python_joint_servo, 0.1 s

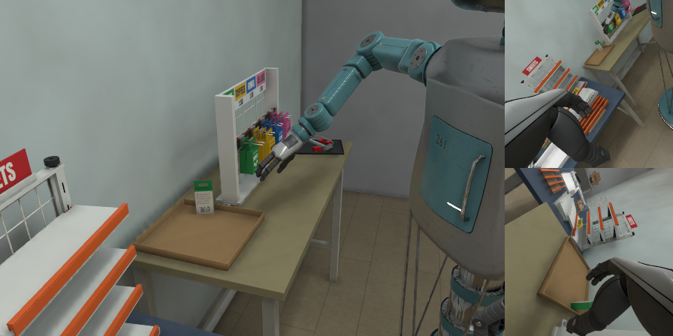R joints 30 92 -65 115 -10 -15 57, 422 -442 157, 41 -30 -86, 76 63 15, 76, tips 15 2 124, 23 93 125, 6 93 125. L joints -21 45 53 129 90 -98 -35, 273 411 273, 0 0 -100, -71 71 0, 70, tips 15 -4 125, 24 -89 126, 7 -90 126. Torso joints 376. Base. Camera 650 734 703, -13 -91 -40, -99 16 -4
right.servo_j([0.522, 1.612, -1.137, 2.011, -0.178, -0.268, 0.990])
right.gripper.move(0.076)
right.move_thumb(0.015, 0.002, 0.124)
right.move_index(0.023, 0.093, 0.125)
right.move_middle(0.006, 0.093, 0.125)
left.servo_j([-0.362, 0.786, 0.927, 2.246, 1.577, -1.709, -0.610])
left.gripper.move(0.070)
left.move_thumb(0.015, -0.004, 0.125)
left.move_index(0.024, -0.089, 0.126)
left.move_middle(0.007, -0.090, 0.126)
torso.move(0.376)
base.move(0.000, 0.000, 0.000)

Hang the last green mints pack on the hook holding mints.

right.servo_j([0.576, 1.465, -1.060, 1.901, 0.118, -0.373, 0.782])
right.gripper.move(0.069)
right.move_thumb(0.015, 0.006, 0.124)
right.move_index(0.024, 0.090, 0.125)
right.move_middle(0.006, 0.091, 0.125)
left.move_thumb(0.015, -0.005, 0.125)
